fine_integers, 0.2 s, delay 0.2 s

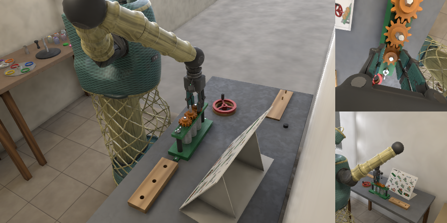R 515 -158 169, 0 0 -100, -100 0 0, 37. Base. Camera 982 -1028 862, -47 65 -59, 85 52 -10
51486,-15781,16859,-22171,22257,23,3663,0,0,0

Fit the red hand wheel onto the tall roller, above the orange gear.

52387,-13512,21107,-20830,23471,19,2961,3,3,-1
